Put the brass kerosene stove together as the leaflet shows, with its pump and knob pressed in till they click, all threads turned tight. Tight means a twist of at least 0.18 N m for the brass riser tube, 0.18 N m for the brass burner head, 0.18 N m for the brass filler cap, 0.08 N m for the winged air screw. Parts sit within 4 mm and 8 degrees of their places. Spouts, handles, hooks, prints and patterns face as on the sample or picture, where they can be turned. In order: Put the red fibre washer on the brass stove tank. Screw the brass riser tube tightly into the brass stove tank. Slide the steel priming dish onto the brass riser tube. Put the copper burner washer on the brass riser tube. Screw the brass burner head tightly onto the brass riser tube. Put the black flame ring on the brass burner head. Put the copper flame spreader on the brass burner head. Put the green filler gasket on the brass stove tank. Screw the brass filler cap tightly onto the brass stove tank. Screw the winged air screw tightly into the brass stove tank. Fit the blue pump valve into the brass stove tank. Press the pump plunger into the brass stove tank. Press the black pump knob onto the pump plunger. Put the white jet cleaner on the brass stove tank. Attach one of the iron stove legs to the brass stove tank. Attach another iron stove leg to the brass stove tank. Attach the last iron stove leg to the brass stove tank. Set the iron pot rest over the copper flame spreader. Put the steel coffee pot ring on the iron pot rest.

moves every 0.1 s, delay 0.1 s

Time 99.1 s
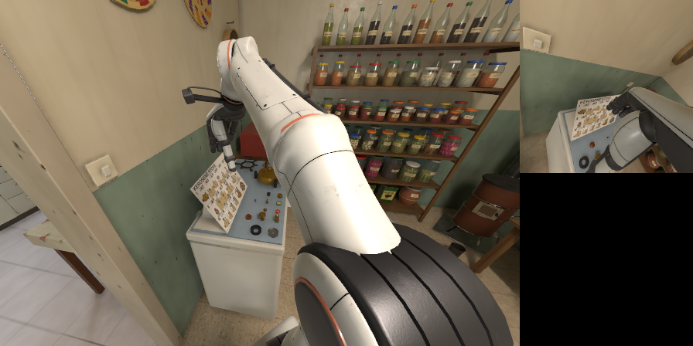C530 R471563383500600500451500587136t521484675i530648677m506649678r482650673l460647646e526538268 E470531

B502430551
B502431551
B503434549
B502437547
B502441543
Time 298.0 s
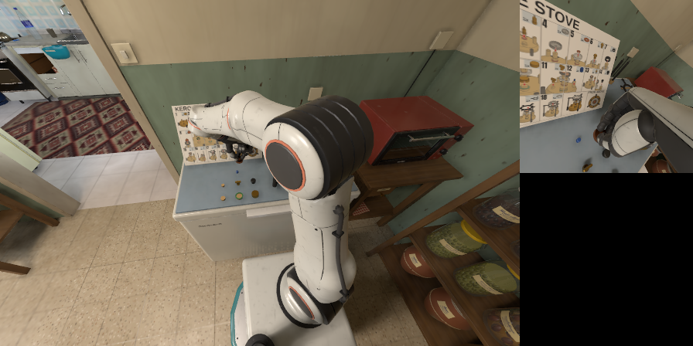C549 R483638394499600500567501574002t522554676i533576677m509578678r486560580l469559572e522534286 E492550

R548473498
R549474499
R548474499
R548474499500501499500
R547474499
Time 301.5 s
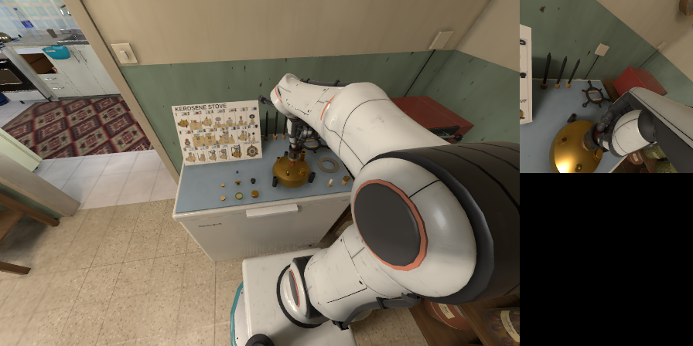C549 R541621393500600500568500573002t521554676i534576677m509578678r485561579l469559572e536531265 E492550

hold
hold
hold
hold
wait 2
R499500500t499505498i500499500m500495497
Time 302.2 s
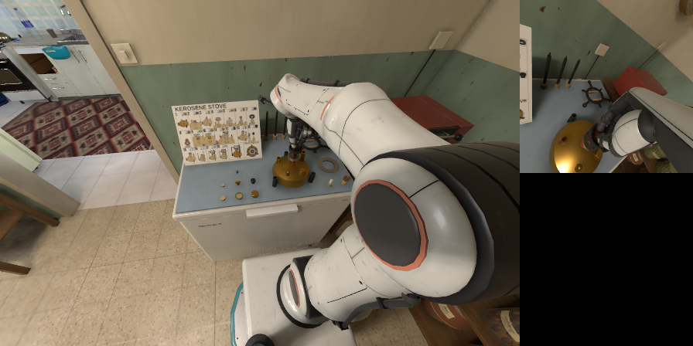C549 R541621392500600500568500573002t521554676i534576677m509578678r485561579l469559572e536531265 E492550

hold
R499501499t499505499i500499500l501500501
R500501498
R501501497
R502501498
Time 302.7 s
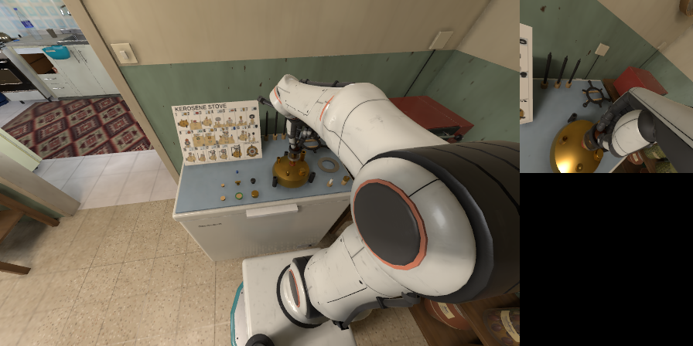C549 R541621392500600500568500573003t521553677i534576678m509578677r485561580l469559572e536531265 E492550

R503500499
R503500500
R502500502
R501501502
R499501502
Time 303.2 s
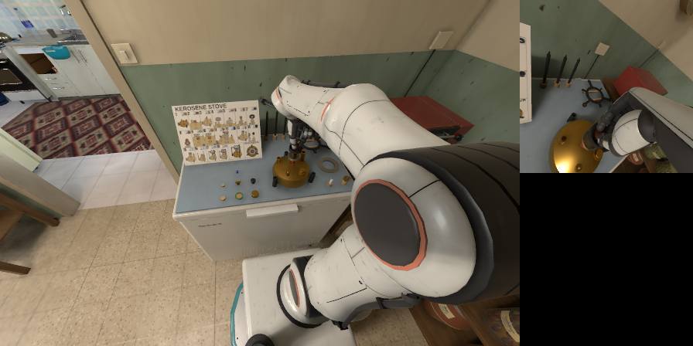C549 R542622393500600500568500573003t521553677i534576678m509578677r485561580l469559572e536531265 E492550

R498501501t500507497
R498500500t500509497m499495498
R498500499t500510497i499498499m499494498
R499500499
R501500498
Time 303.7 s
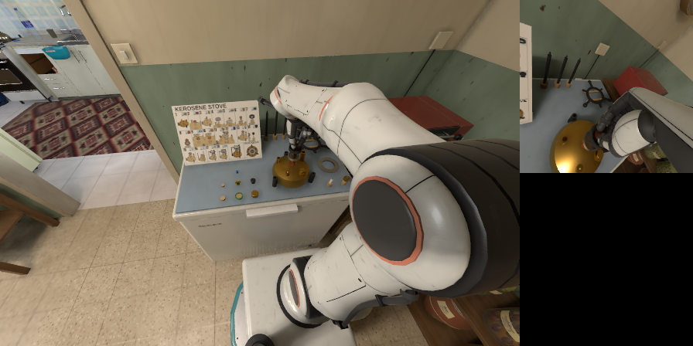C549 R541622393500600500568500573002t521554676i534576677m508578677r485561580l469559572e536531266 E492550

hold
R501500499
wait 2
Rt500506498m500496498
Rt500502500i500499500m500499500l500501500
Rt500499500i500501500m500501500l500500501
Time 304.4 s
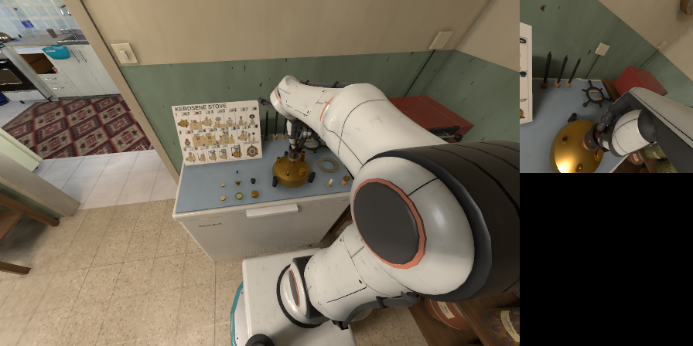C549 R541622392500600500568500573002t521554676i534576677m508577677r485561580l469559572e536531265 E492550

Rt500499500i500502500m500502500l500500501
Rt500498500i500503500m500502500l500499500
Rt500498500i500503500m500503500
Rt500494500i500508500m500507500r500499502l501499502
Ri500508500m500509500r500497505l501498505
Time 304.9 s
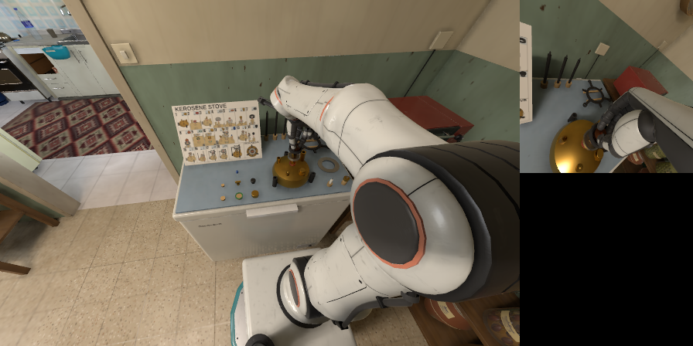C549 R541622392500600500568500573008t521551677i534580677m508580677r485561580l468559572e536531265 E492550

Rt501495500m501506501r500497510l501499504
Rt501496500r500499506l501498507
Rr500500505l501500505
Rt501496501i500502501r500500503
R500497500r500500503l501500502
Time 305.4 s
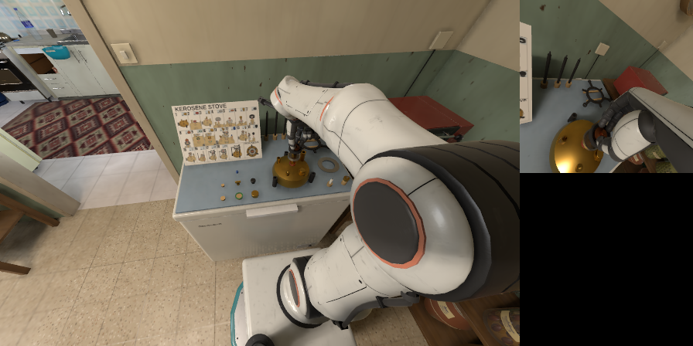C549 R541622392500600500568500573019t521547676i534586677m509588678r486559589l469557581e536531265 E492550

R500490499t500496501r500500503l500500502
R498484498t500498500r500500502
R489480493t500501500r500499502l500499502
R478480487l501499501
R469484483i500499500r500499501l501499501
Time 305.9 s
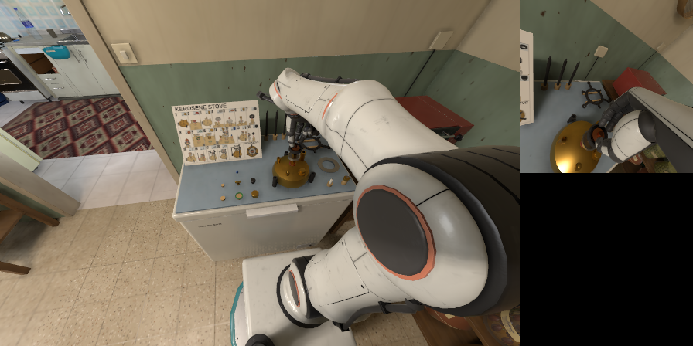C549 R538615390500600500568500573023t522544677i534588678m509588678r486558593l469556584e536531261 E492550

R465490481
R467494482
R472495484
R477496487
R482497490
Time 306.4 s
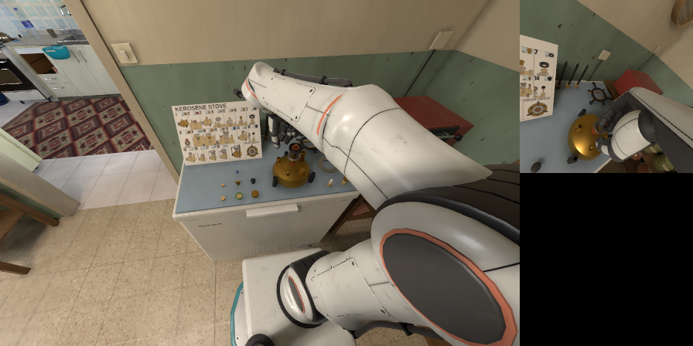C549 R521610382501600501568499573021t522545677i534587678m509588678r486557594l470556584e539531258 E492550

R489498494
R493499496
hold
hold
hold
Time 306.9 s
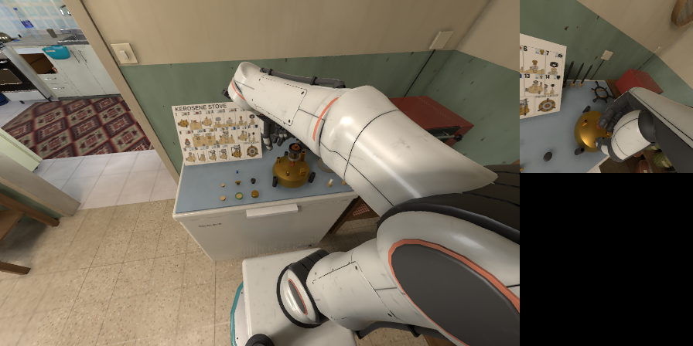C549 R516610379500600500568500573021t522545677i534587678m509588678r486557594l470556584e539531258 E492550

hold
hold
Rt499498500i500504501m500499499
Rt499484503i499521504m499487488
Rt499462503i496541503m498474463
Rt500452500i491550498m499475440
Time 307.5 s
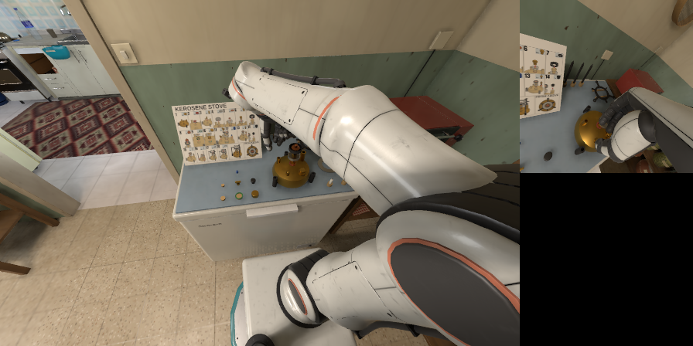C549 R516610379500600500568500573040t521529680i533608682m508573664r486557594l470556584e539531258 E492550

Rt500455495i492540494m500488445
Rt501473495i492522495m502499470
Rm501500490
Rm501501495
Rt500499500
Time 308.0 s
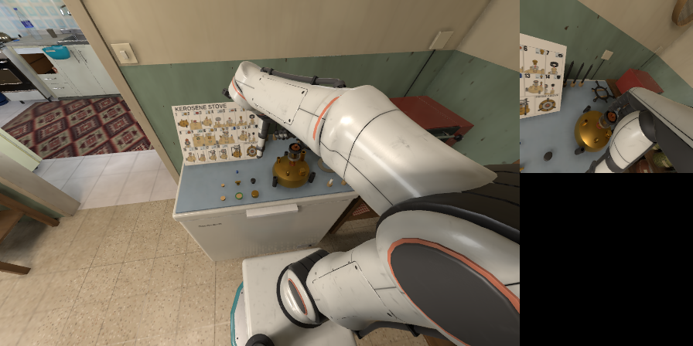C549 R516610379500600500568500573098t522485675i522648676m509560609r486557594l470556584e539531258 E492550

hold
Rt500506502i500493502
R498498498t500512502i499486502
R495497497t500512501i499483501
R492503495t500511500i500487500
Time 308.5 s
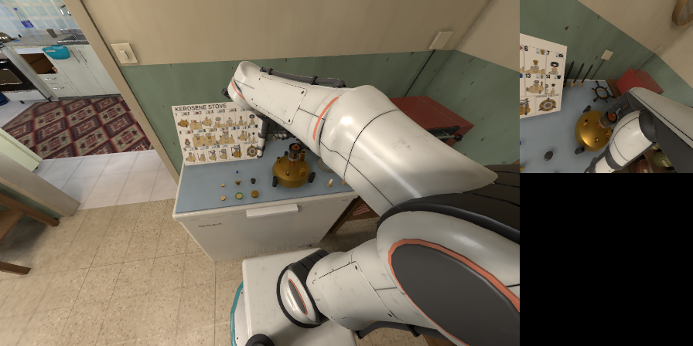C549 R515609379500600500568500573082t522495677i521634678m509562606r486557594l470556584e539531258 E492550

R489512493t500508499i500490500
R485521491t500511500i500488500
R483526490t500511500i500488500
R481529489t500512500i500489500
R480531488t500510500i500488490
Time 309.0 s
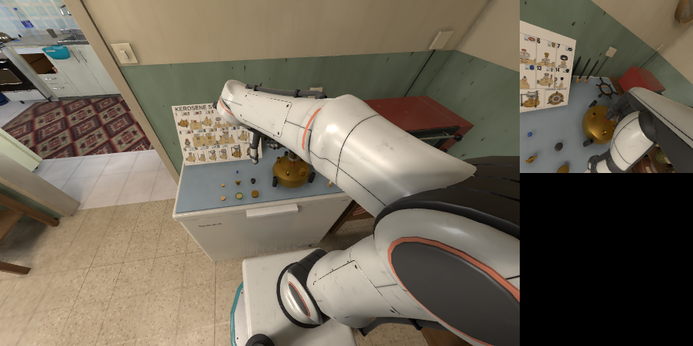C549 R506620374500600500568500573057t522511677i521617678m509562606r486557594l470556584e539531260 E492550

R479531488t500509499i501488484
R479531488500499501500t500509495i502489480
R479531488t500510487i501497491
R480532488t501510483i501497494
R480531489t500505488i500499498
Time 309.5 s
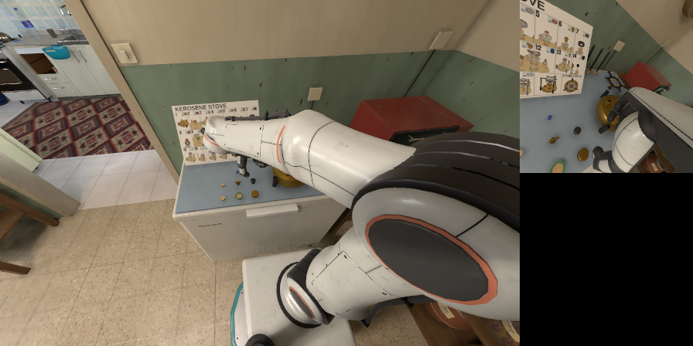C549 R494638368500600500567500574034t522527665i523602659m509562606r486557594l470556584e535531267 E492550

R480531489t501505489
R480530488t499501500i500499499m500500499
R481529488t500500499i500500499
R483527490t499500502i500499500
R485524491t501501498i500501500
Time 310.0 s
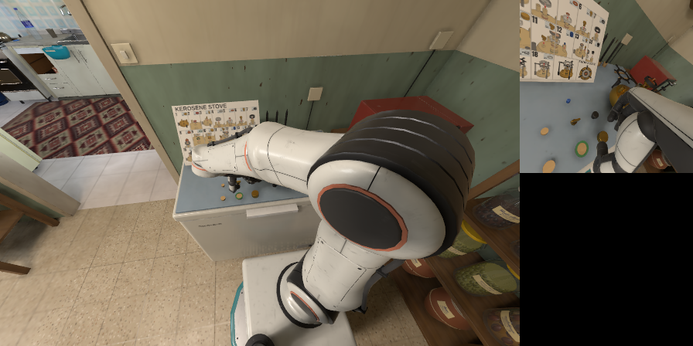C549 R483655362500600500567500574030t522530658i523600656m509562605r486557594l470556584e526532275 E492550

R489520493t501502497
R493518496
R497515498t500501497
R498512498t500500499
R500508498
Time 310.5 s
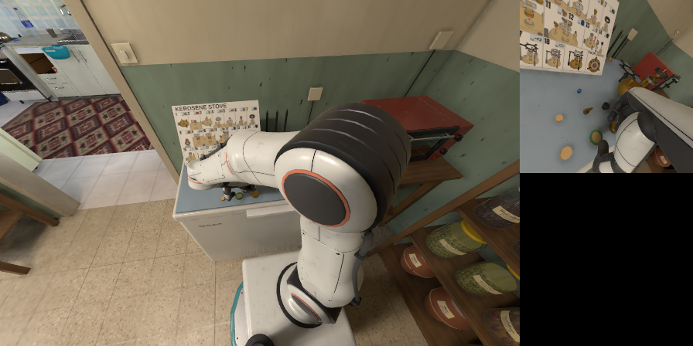C549 R479664360500600500567500574028t523532655i523601656m509562605r486557594l470556584e520533279 E492550

R500505500
R501503500
hold
hold
hold
hold
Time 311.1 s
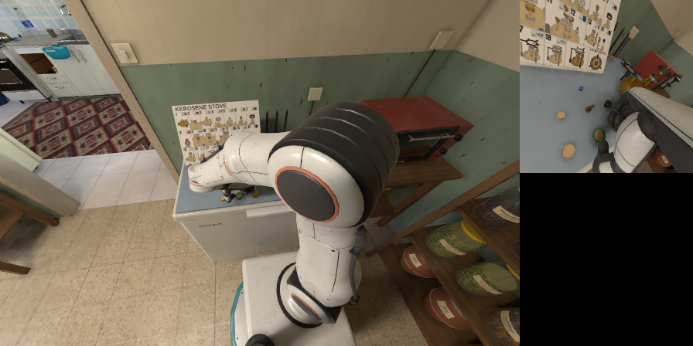C549 R479666360499600500567501574028t523532655i523601656m509562605r486557594l470556584e520533280 E492550

hold
hold
R502499500
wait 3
R501505500
R501510500501500499500
R501514500
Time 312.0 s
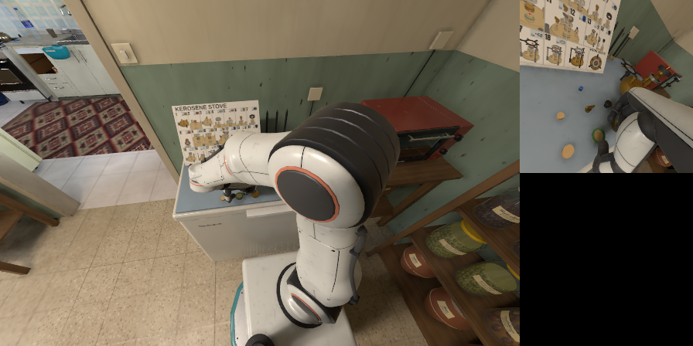C549 R479668360500600500567500574028t523532655i523601656m509562605r486557594l470556584e518534281 E492550

R500514499
R501511500
R501506500
hold
R501500499
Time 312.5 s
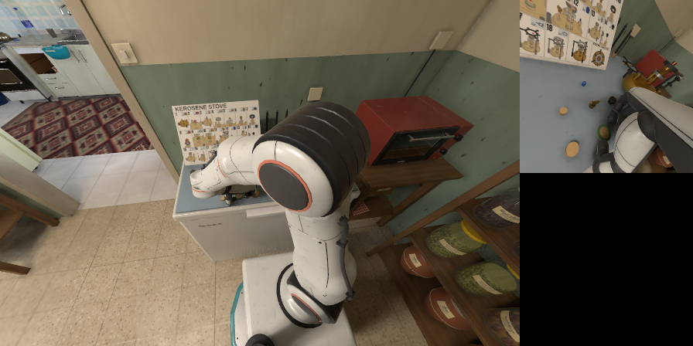C549 R479674360500600500567499574028t523532655i523601656m509562605r486557594l470556584e515535284 E492550

hold
R501500500
Rt501505500i500497500
Rt501507500i500495500
hold
Ri501495500
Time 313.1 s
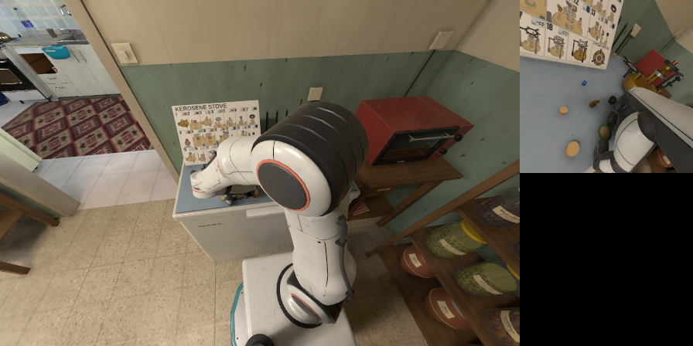C549 R479674360500600500567499574020t524538655i524597656m509562605r486557594l470556584e515535284 E492550

Rt500502500i500495500
hold
Rt500502500i500495500
Rt500502500i500495500
Rt500499500
Rt500500499i500499499
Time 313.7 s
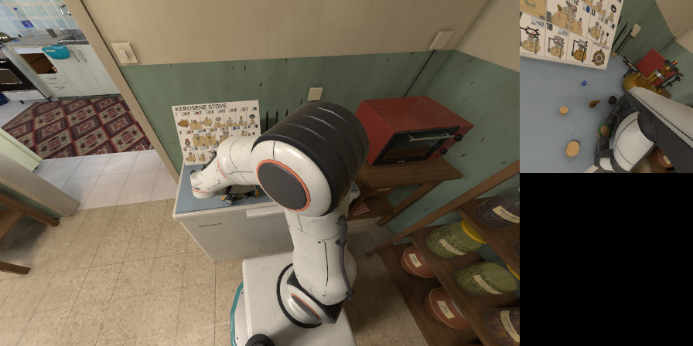C549 R479674360500600500567499574015t524540655i524591657m509562605r486557594l470556584e515535284 E492550

Rt500502498i500498498m500500496r500500496l501501497
Rl501501496
Rt501505499i501496499m500500495r500500496
Rt501504499m500500495r500500496l501501497
Rr500500496l500501497
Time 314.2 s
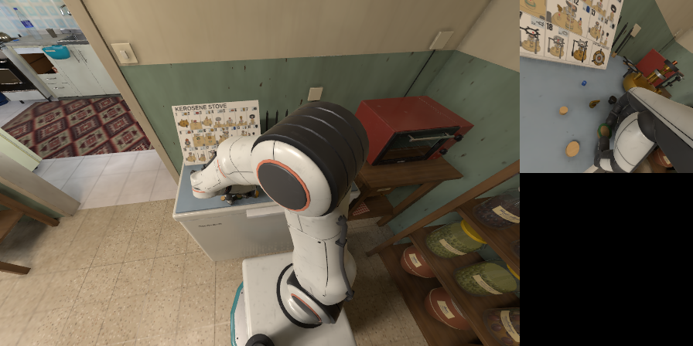C549 R479674360500600500567499574015t524540654i525590656m509562600r486557589l470557581e515535284 E492550

Rm500500496r500501496l500501497
Ri500496499m500500496r500501496l500501497
R501498500
R502490500m500501497r500501497l500501497
R505480500
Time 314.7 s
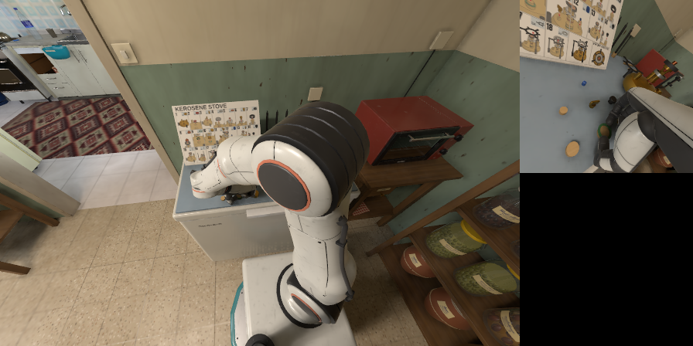C549 R479673360500600500567499574015t525540654i525590657m509562594r486558584l469558576e516535283 E492550

R514471503
R525468507m500501499r499502499
R534466510499499500500
R538465510
R540463511500500500500
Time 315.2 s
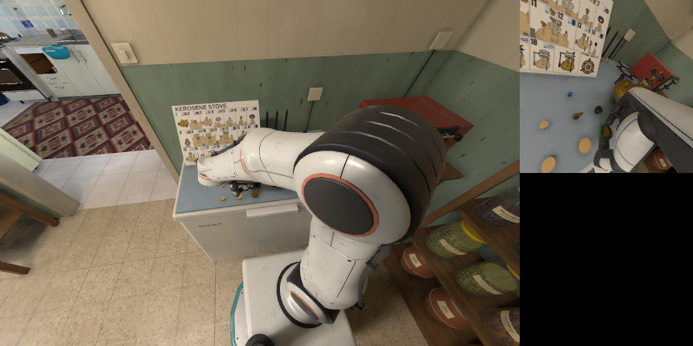C549 R491657363500600500566500575015t525540654i525590657m509563592r485560582l469559574e531531272 E492550

R540464511
R540464511
R540464511500500499500
R540464511
R539464511
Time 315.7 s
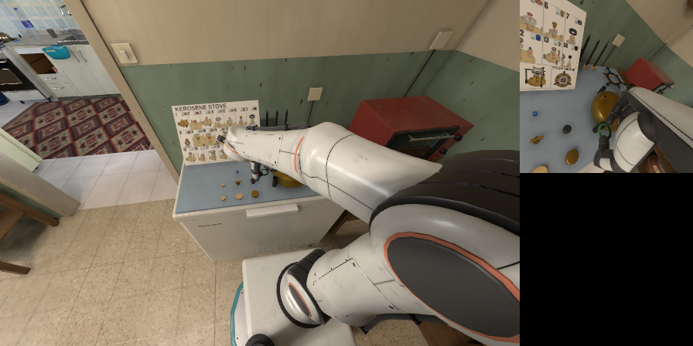C549 R512637369499600500566501575015t525540654i525590657m509564592r485560582l469559574e540531256 E492550

R540464512501499499500
R541468512
R545475513
R548485515
R548498515500500499500
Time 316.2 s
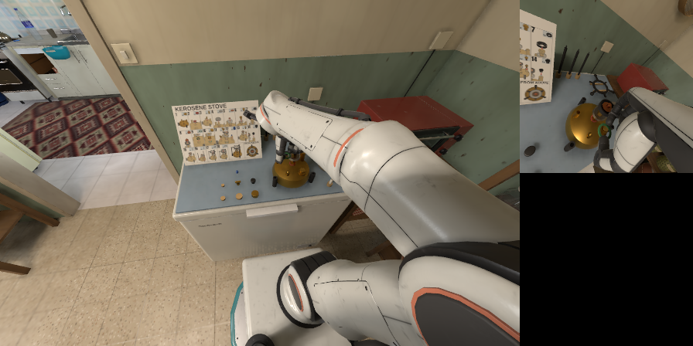C549 R535621376499600500565501576015t525540654i525590657m509564592r485560582l469559574e539532249 E492550

R544511513
R530529510
R516544505
R507549502
R504545501
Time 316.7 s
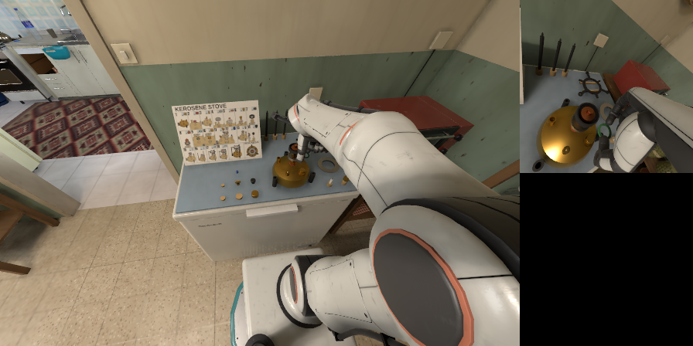C549 R552634381499600499565502576015t525540654i525590657m509564592r485560582l469559574e536531257 E492550

R502536501t499503500i501496498
R501528500
R500520499
R500513499501499500500
R499506500
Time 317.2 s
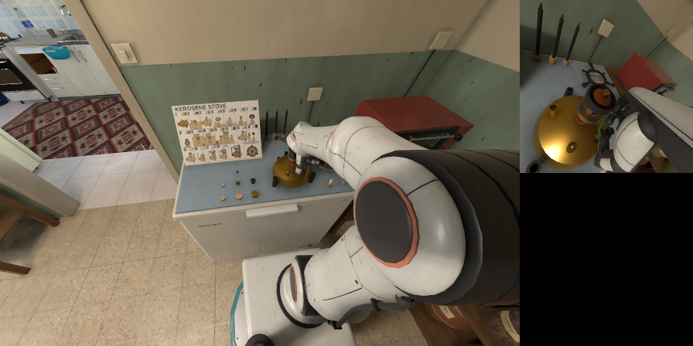C549 R552650381499600499565501576016t524540655i525590656m509564592r485560582l469559574e536531265 E492550

R500502500
hold
hold
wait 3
R499500499
hold
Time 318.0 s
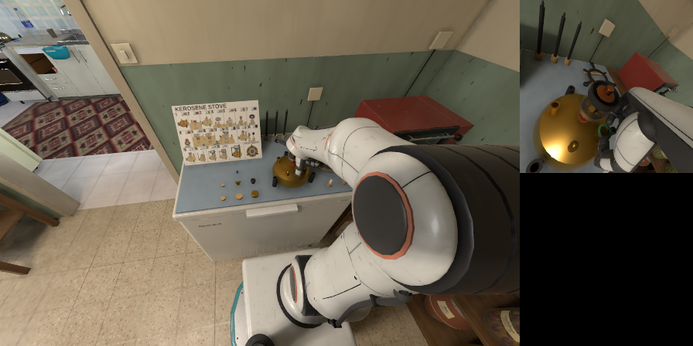C549 R552651381499600500565501576016t524540655i525590656m509564592r485560582l469559574e536531265 E492550

hold
hold
R501500500
R502501500
R502502500
R501504499
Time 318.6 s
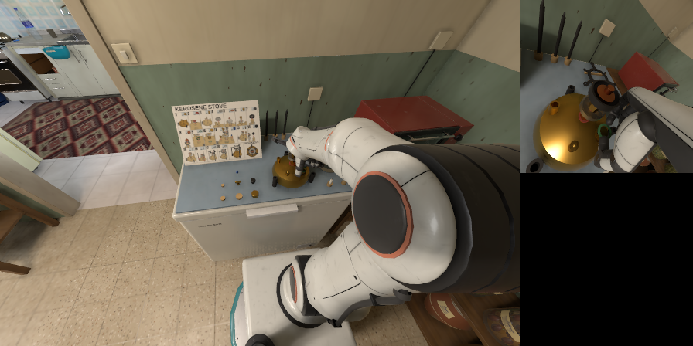C549 R552652381499600500564501576016t524540655i525590656m509564592r485560582l469559574e536531266 E492550

R500505499
R500506500
R500505500
R500505499
R500505499t501504498
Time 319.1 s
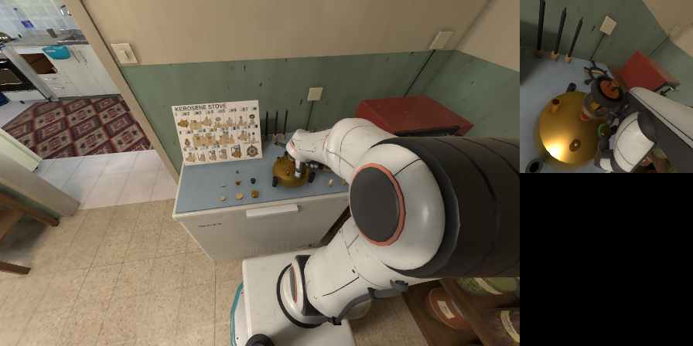C549 R552655381499600500565501576016t524540655i525590656m509564592r485560582l469559574e536531267 E492550

hold
R501501500
R500500500
hold
hold
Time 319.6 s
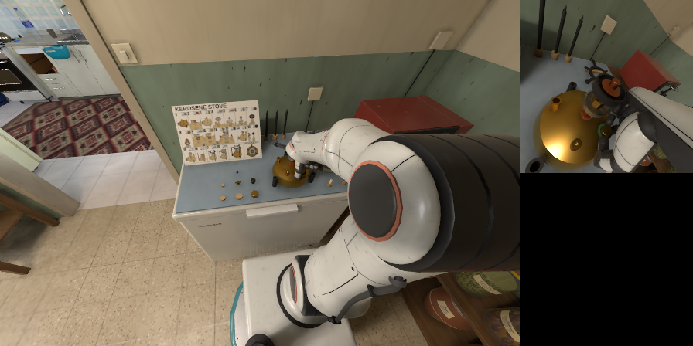C549 R552656381499600500565501576016t524540655i525590656m509564592r485560582l469559574e536531268 E492550

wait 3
Rt500502499i500498499
Rt500501500i500499500
R501499499t500499500i500501500
Rt500498500i500502500
Rt500497500i500503500
R500500500t499494500i499508500m500499505r500498504l500499502
Rt499494500i499509500m500499508r500497505l499500504
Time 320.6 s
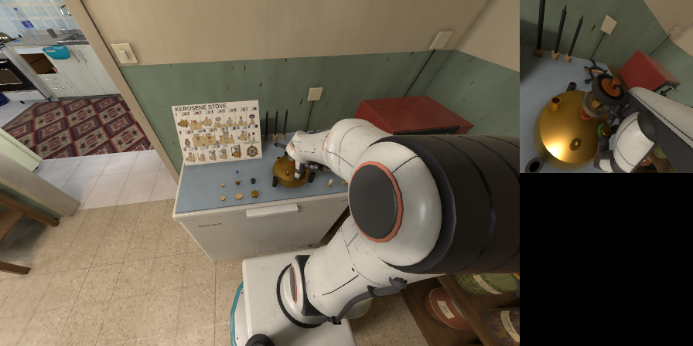C549 R553656381499600500564501576019t524537655i525592656m509564592r485560582l469559574e536531268 E492550

Ri499507500m500499510r500499504l501497507
Rm500499508r500500503l501499504
Rr500500503
Rm500500503l501500502
R500499500r500500503
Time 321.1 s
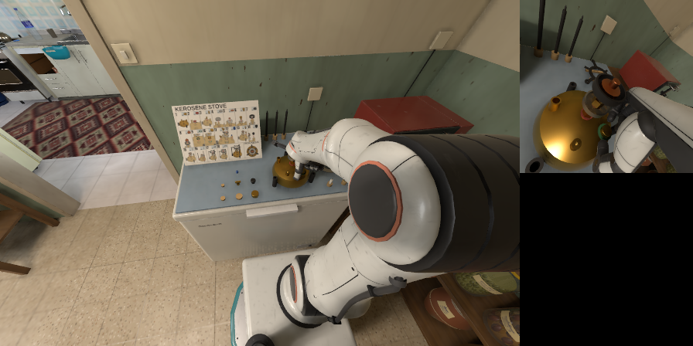C549 R552656381499600500564501576028t523532655i524600656m509561604r486558588l469557580e536531268 E492550

R500495500r500500503l500500502
R500486499r500500503l500500502
R499475499r500500503
R498464498500499500500r500499502l501499501
R496455498499497500500l501499501
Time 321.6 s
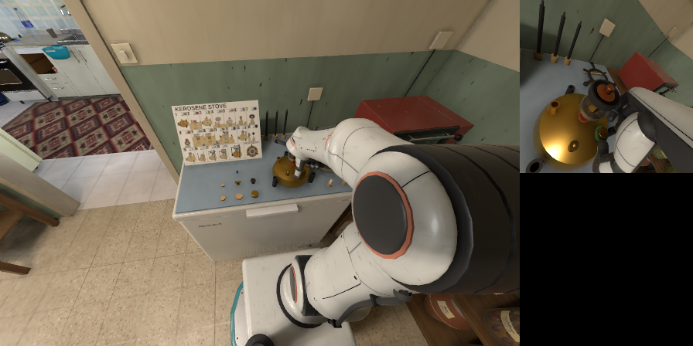C549 R552648381499600500564500576028t523532655i524600656m509562605r486558593l469556584e536531261 E492550

R494449498499496500500
R489448496499495500500
R480451493499495500500
R472457490499496500500
R468467489499496500500
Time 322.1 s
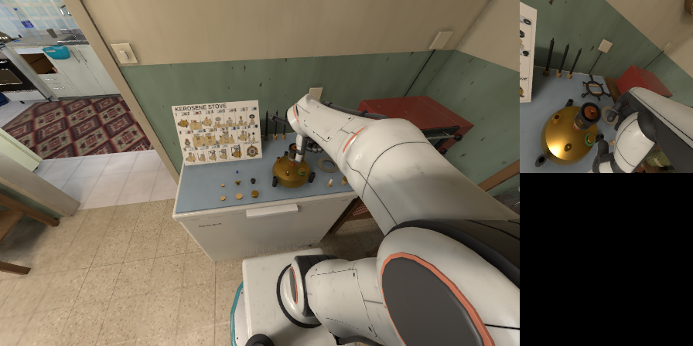C549 R545622379500600500559500581028t523532655i524600656m509562605r486557594l470556584e537533247 E492550

R470476489499496500500
R474482491499497501500
R479486493499498501500
R486491495
R492495498
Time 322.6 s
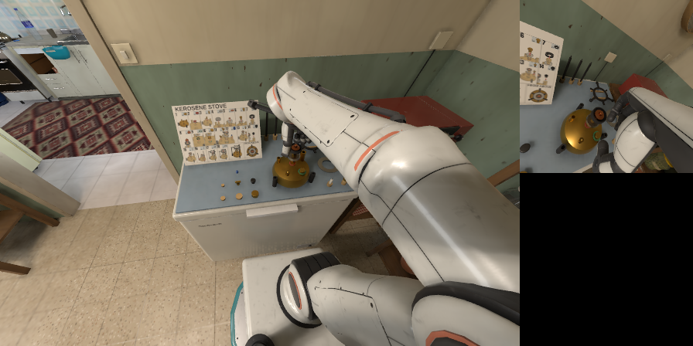C549 R531611374501600500555499584028t523532655i524600656m509562605r486557594l470556584e541534243 E492550

R497498499500499501500
hold
hold
hold
Ri499501502
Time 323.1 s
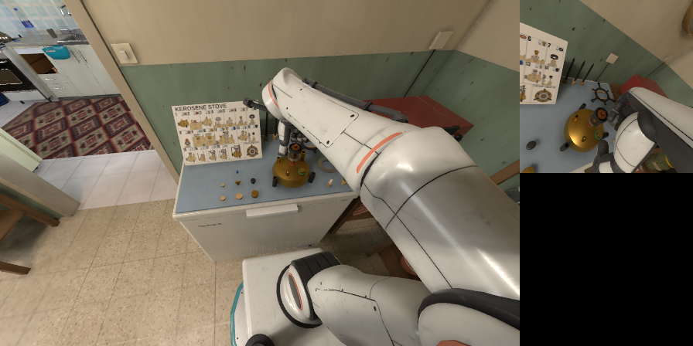C549 R530610373500600500554500584028t523532655i524600656m509562605r486557594l470556584e541534243 E492550

Rt501495508i498509511
Rt500480519i497526520
Rt501464521i499535518
Rt501461512i500535508
Rt498472502i501518501
Ri501510498
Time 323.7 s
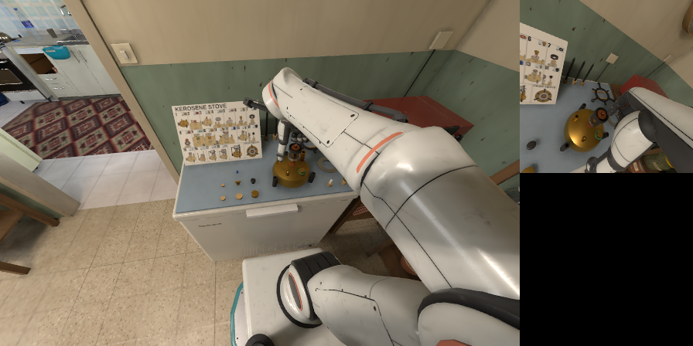C549 R530610374500600500554500584089t524493677i521643677m509562605r486557594l470556584e541534243 E492550

hold
hold
Rt500499500i500501500
Rt500501500i500495502
R498499499t500506501i500485502
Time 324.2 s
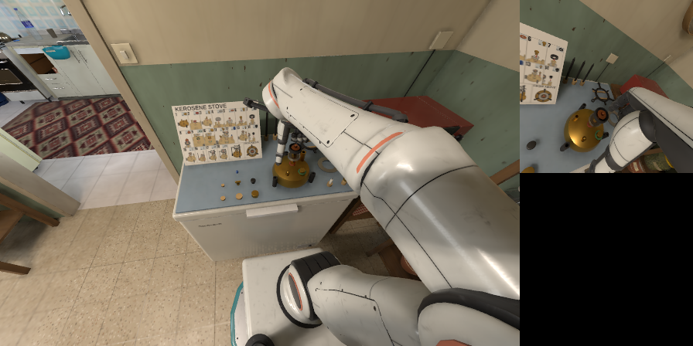C549 R530610374500600500554500584100t521484675i522648676m509562605r486557594l470556584e541534243 E492550

R495499498t500512502i500482502
R492504497t500514501
R488512496i500490500
R485521495i500489500
R482528494t500503499i500489500
